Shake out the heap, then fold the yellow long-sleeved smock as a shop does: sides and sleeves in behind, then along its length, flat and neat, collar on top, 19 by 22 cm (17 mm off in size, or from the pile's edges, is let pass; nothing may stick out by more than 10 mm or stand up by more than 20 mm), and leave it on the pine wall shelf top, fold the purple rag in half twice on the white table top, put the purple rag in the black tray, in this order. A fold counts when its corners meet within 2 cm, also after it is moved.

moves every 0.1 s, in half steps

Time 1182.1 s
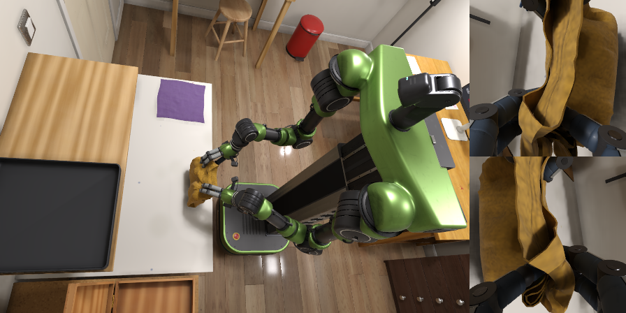C562 R542769361422546458449414502001t500492643i512510646m488512646e654762405 L542769334419546536551586505001t500507643i512490646m488488646e654762286

R463452500500498508500 L462452498500502508500
R465452499499498511500 L464452498501502510500
R464452498499498513500 L464452498501502512500
R464452498499498513500 L464452498499502513500
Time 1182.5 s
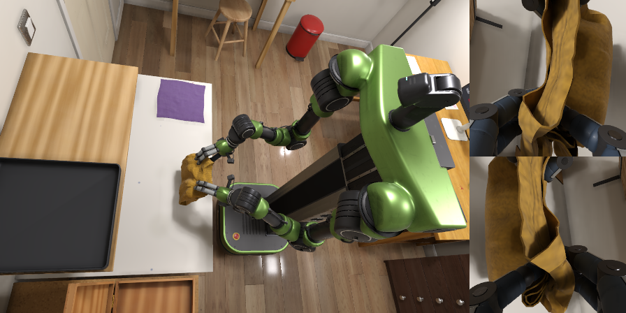C562 R535761361420541457454411501001t500492643i512510646m488512646e647763403 L536761334417541537546589504001t500507643i512490646m488488646e647763289

R462452498499498513500 L465452499499502513500
R463454500499498511500 L465454499499502511500
R467460501501498510500 L468458498501500510500
R473466499500498508500 L473466499500500508500
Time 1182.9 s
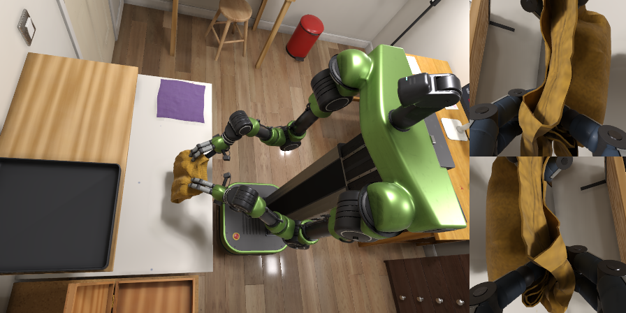C562 R529754361418536456459409501001t500493643i512510646m488512646e639763401 L530754334415536538541591504001t500507643i512490646m488488646e641763291

R483474498500500506500 L481474499
R489482499 L489484499499500504500
L496490499
hold
